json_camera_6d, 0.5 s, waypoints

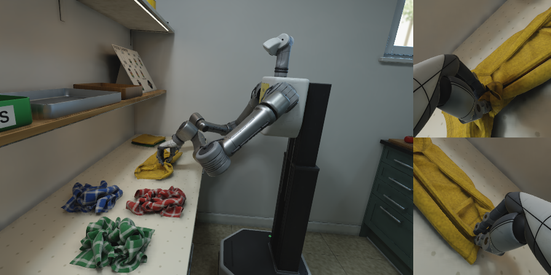R -189 79 1505, -10 96 26, -99 -7 -15, 0, tips 19 50 133, 28 60 137, 7 47 131, -11 52 131. L -219 134 1234, -12 95 27, 96 18 -21, 3, tips 17 -43 133, 21 -63 135, 6 -62 135, -11 -56 131. Base. Camera 1313, 7 -96 -26
{"right": {"position": [-0.189, 0.079, 1.505], "rotation": [0.128, 0.268, -0.955, -0.986, -0.065, -0.151], "gripper": 0.000, "thumb": [0.019, 0.050, 0.133], "index": [0.028, 0.060, 0.137], "middle": [0.007, 0.047, 0.131], "ring": [-0.011, 0.052, 0.131]}, "left": {"position": [-0.219, 0.134, 1.234], "rotation": [0.252, -0.238, 0.938, 0.960, 0.183, -0.211], "gripper": 0.003, "thumb": [0.017, -0.043, 0.133], "index": [0.021, -0.063, 0.135], "middle": [0.006, -0.062, 0.135], "ring": [-0.011, -0.056, 0.131]}, "base": [0.000, 0.000, 0.000]}

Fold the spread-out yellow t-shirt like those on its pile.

{"right": {"position": [-0.189, 0.079, 1.505], "rotation": [0.128, 0.268, -0.955, -0.986, -0.065, -0.150], "gripper": 0.000, "thumb": [0.023, 0.083, 0.114], "index": [0.019, 0.032, 0.124], "middle": [0.005, 0.045, 0.129], "ring": [-0.011, 0.052, 0.131]}, "left": {"position": [-0.210, 0.138, 1.236], "rotation": [0.251, -0.238, 0.938, 0.960, 0.182, -0.211], "gripper": 0.000, "thumb": [0.021, -0.077, 0.115], "index": [0.021, -0.040, 0.126], "middle": [0.006, -0.050, 0.130], "ring": [-0.011, -0.056, 0.131]}, "base": [0.000, 0.000, 0.000]}
